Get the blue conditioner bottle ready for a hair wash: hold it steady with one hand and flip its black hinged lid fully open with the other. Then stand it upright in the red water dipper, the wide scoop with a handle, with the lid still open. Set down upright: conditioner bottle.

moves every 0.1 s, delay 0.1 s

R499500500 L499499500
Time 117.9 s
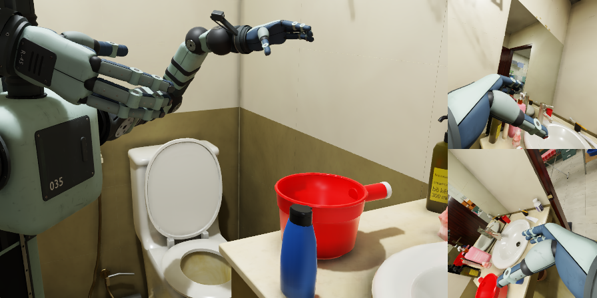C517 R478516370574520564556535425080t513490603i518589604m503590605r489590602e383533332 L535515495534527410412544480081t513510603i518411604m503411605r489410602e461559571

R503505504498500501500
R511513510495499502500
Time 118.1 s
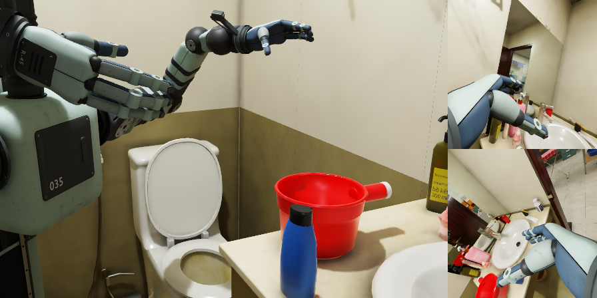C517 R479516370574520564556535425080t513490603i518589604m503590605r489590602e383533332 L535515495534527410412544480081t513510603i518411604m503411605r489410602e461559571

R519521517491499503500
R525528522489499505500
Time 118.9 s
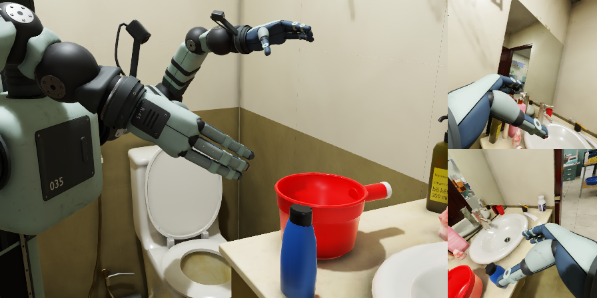C517 R501543389566551555555516418080t513490603i518589604m503590605r489590602e407516339 L535515495534527410412544480081t513510603i518411604m503411605r489410602e461559571

R528533525487499505500
R528532525487499505500
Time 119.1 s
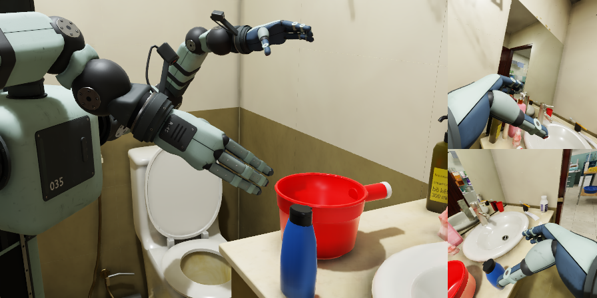C517 R508550394564559550556510418080t513490603i518589604m503590605r489590602e418513344 L535515495534527410412544480081t513510603i518411604m503411605r489410602e461559571

R524528522489499505500
R518524517491499504500
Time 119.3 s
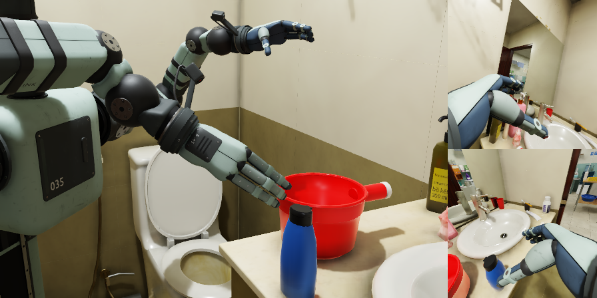C517 R514557400560566545556504418080t513490603i518589604m503590605r489590602e428510352 L535515495534527410412544480081t513510603i518411604m503411605r489410602e461559571

R511515510494499502500
R503505503
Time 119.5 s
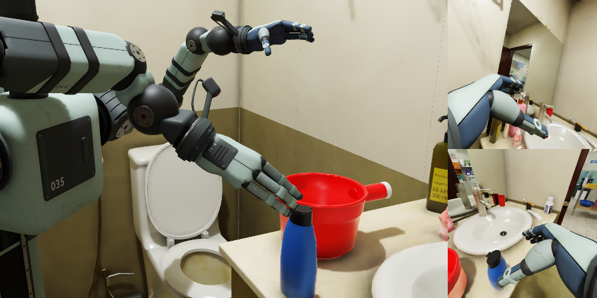C517 R518563403558570541557501418080t513490603i518589604m503590605r489590602e436509358 L535515495534527410412544480081t513510603i518411604m503411605r489410602e461559571

hold
hold
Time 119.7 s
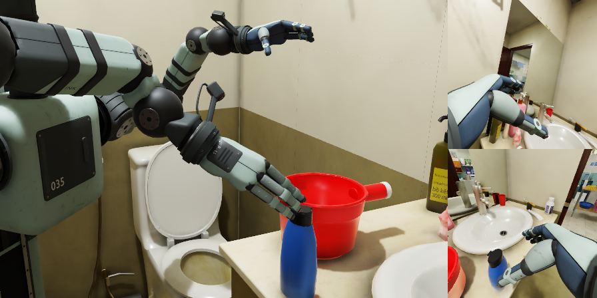C517 R519563403558571540557500418080t513490603i518589604m503590605r489590602e438509360 L535515495534527410412544480081t513510603i518411604m503411605r489410602e461559571

hold
hold
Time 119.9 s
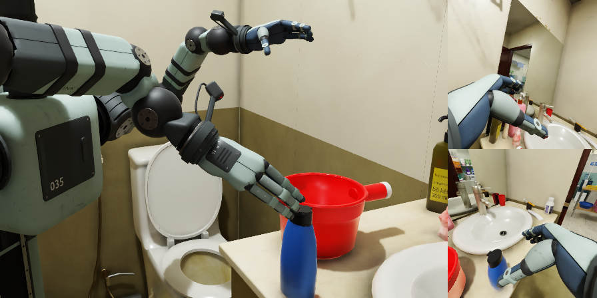C517 R518563403558571540557500418080t513490603i518589604m503590605r489590602e438509359 L535515495534527410412544480081t513510603i518411604m503411605r489410602e461559571

hold
R498499499
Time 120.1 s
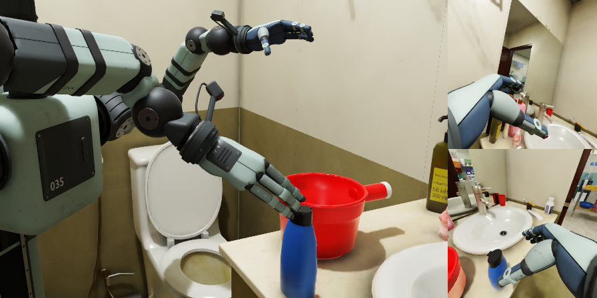C517 R519563403558571540557500418080t513490603i518589604m503590605r489590602e438509360 L535515495533527410412544480081t513510603i518411604m503411605r489410602e461559571

hold
hold
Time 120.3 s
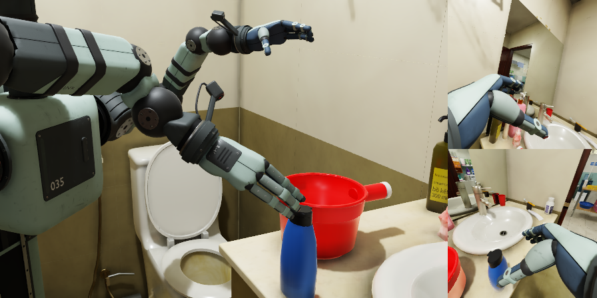C517 R518563403558571540557500418080t513490603i518589604m503590605r489590602e438509359 L535515495533527410412544480081t513510603i518411604m503411605r489410602e461559571

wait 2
Lt506497501i500497499m500499500
Lt531478501i501492497m500492499r500497499
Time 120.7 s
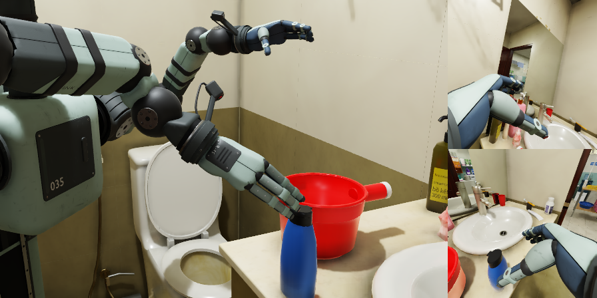C517 R518563403558571541557500418080t513490603i518589604m503590605r489590602e438509359 L535515495533527410412544480081t513510603i518411604m503411605r489410602e461559571

Lt549452489i503479488m500481496r499489496
Lt543430472i504473481m500470487r497477487
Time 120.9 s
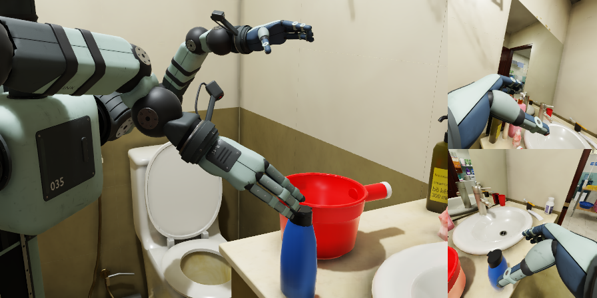C517 R518563403558571541557500418080t513490603i518589604m503590605r489590602e438509359 L535515495533527410412544480081t522506605i518408603m503408605r489409602e461559571

Lt510424460i504477481m500471483r496474483
Lt489446469i502486486m500484489
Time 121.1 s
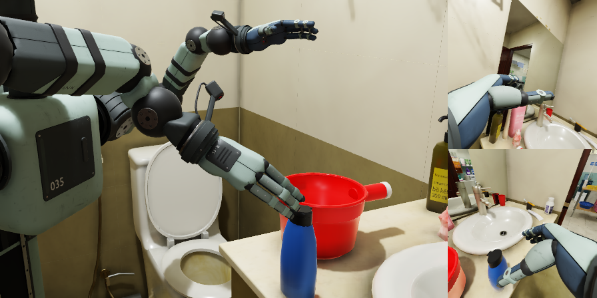C517 R518563403558571541557500418080t513490603i518589604m503590605r489590602e438509359 L535515495533527410412544480065t562469595i520392594m503392601r488399598e461559571

Li501497497m500492493r499492493
Li501498498m500498498r500497497
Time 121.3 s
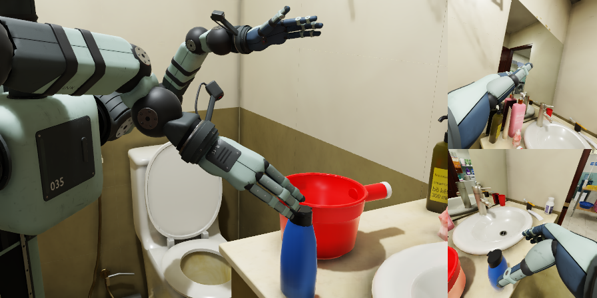C517 R518563403558571541557500418080t513490603i518589604m503590605r489590602e438509359 L535515495533527410412544480033t561424569i522382585m503376590r486382586e461559571

Lt494501504i501507507m500523514r500509508
Lt491508510i502515513m501570511r502546518
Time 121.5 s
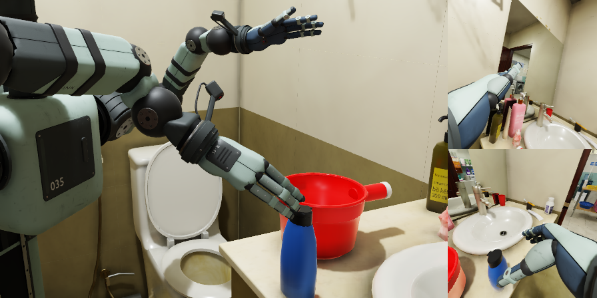C517 R518563403558571541557500418080t513490603i518589604m503590605r489590602e438509359 L535515495533527410412544480026t552416564i522381584m503374588r486381584e461559571

Lt485514513i502521515m501589478r505582497
Lt482515510m501566453r506575461
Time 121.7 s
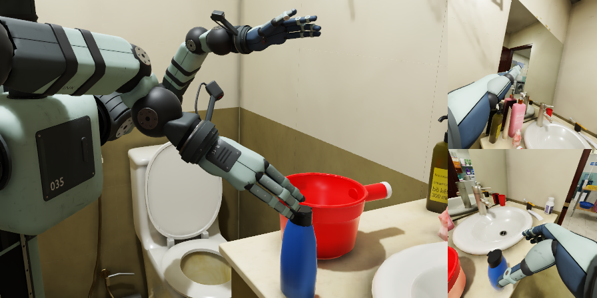C517 R518563403558571541557500418080t513490603i518589604m503590605r489590602e438509359 L535515495533527410412544480011t547418569i523387590m503402604r486394595e461559571

Lt485511506i500510505r503542448
Li500507503r501509465
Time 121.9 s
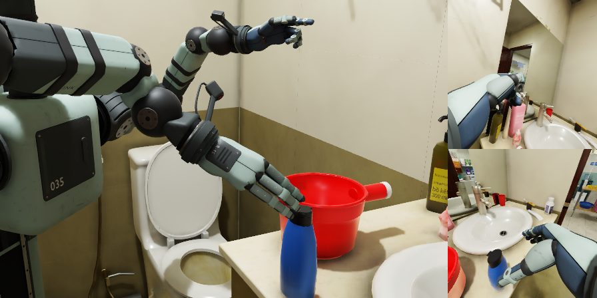C517 R518563403558571541557500418080t513490603i518589604m503590605r489590602e438509359 L535515495533527410412544480000t536428578i525401599m504464577r491460585e461559571

Lt497502500m500500494
Lt499502500m500499496r500500496
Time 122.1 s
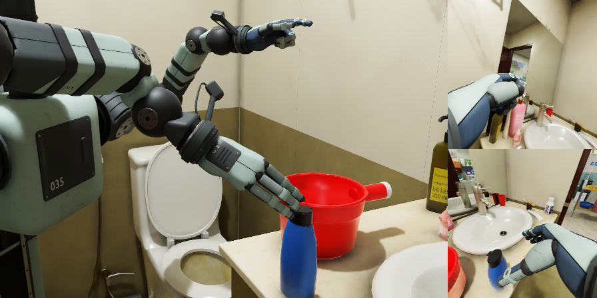C517 R518563403558571541557500418080t513490603i518589604m503590605r489590602e438509359 L535515495533527410412544480000t529433580i524405601m504467558r492469553e461559571

R500506501
R503517503 Lt500501500m500499498
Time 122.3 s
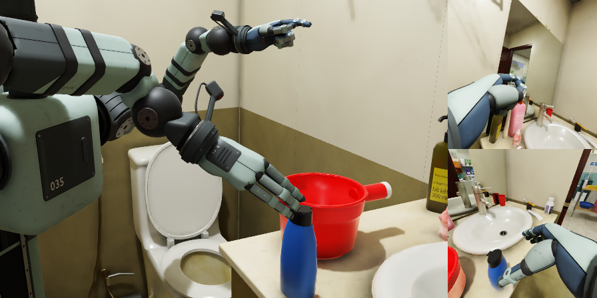C517 R518563403558571541557500418080t513490603i518589604m503590605r489590602e438509359 L535515495533527410412544480000t528433579i524407602m504467556r492469550e461559571

R506528504500499500500 Lm500500499
R509536505e522521502
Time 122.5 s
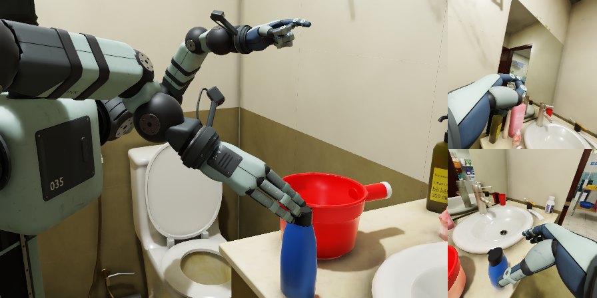C517 R519566404558571541557500418080t513490603i518589604m503590605r489590602e440511360 L535515495534527410412544480000t528434579i525408602m504466554r492469549e461559571

R510539506500499500500
R511537507
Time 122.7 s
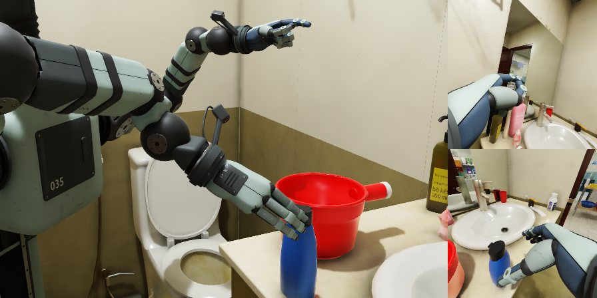C517 R521574405557571541558500419080t513490603i518589604m503590605r489590602e445515361 L535515495534527410412544480000t528434579i525408602m504466554r492469549e461559571

R511531509500499499500t500503501i500497501m500496500r500496500
R511526510t500507501i500493501m500493500r500493500
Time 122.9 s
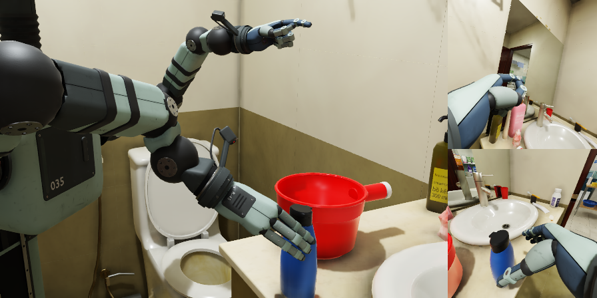C517 R524583407557571541558500419080t513490603i518589604m503590605r489590602e449520362 L535515495533527410412544480000t528434579i525408602m504466554r492469549e460559571

R511520508t500510501i500490501m500490500r500490500
R509514506t500511500i500489500m500489500r500490500
